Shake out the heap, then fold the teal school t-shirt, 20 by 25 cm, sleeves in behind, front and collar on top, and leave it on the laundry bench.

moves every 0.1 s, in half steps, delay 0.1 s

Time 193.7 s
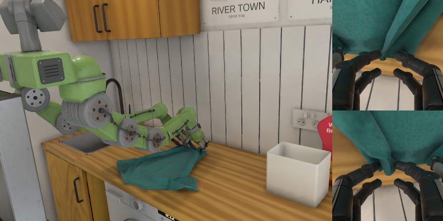C516 R533655619526584547425487565022t519481647i518519647m482519647r482481647e474605524 L512655638546584530430513570022t519519647i518481647m482481647r482519647e421597574

R497482497 L496482498
R497480497 L496480498
R496482495 L495482497
R499480496 L495482497
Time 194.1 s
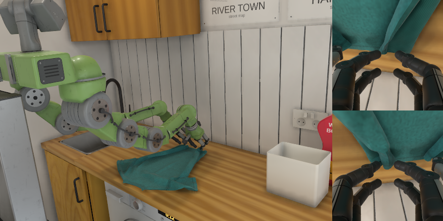C516 R533652619526584547425487565022t519481647i518519647m482519647r482481647e474605524 L512652638546584530430513570022t519519647i518481647m482481647r482519647e420597574

R498482494 L496480495
R497482497 L497482497
R496488495 L497486497
R497488497 L496490498
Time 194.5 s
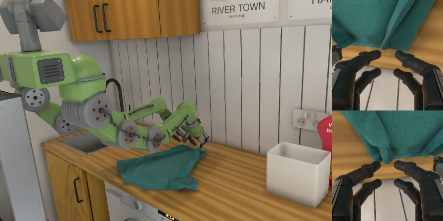C516 R533649618526584547425487565022t519481647i518519647m482519647r482481647e474604524 L512649638546584530430513570022t519519647i518481647m482481647r482519647e420596573

hold
R499496498 L497498497
hold
hold
